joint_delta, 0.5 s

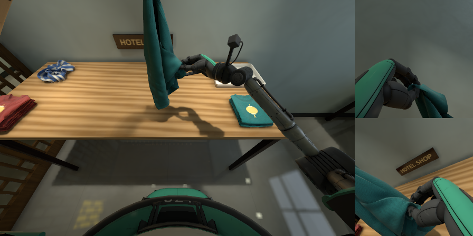R joints 38 37 -33 106 66 -34 65, 561 -16 1069, 6 96 -27, 100 -6 1, 0, tips 16 44 122, 21 60 126, 4 59 126, -13 53 121, -28 55 110. L joints 73 48 -38 118 38 -44 40, 561 83 1339, 75 -43 -49, -43 25 -87, 0, tips 17 -46 121, 23 -60 125, 5 -57 124, -13 -53 122, -27 -55 109. Torso joints 278. Base. Head 0 48. Camera 116 0 1324, 60 0 -80, 0 -100 0

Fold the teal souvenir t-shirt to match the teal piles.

R492506500497514509483525t499482503i500506500m500506500r500513500l500512500 Lt502480489i497517493m500506497r500500500l500500500 B500500500
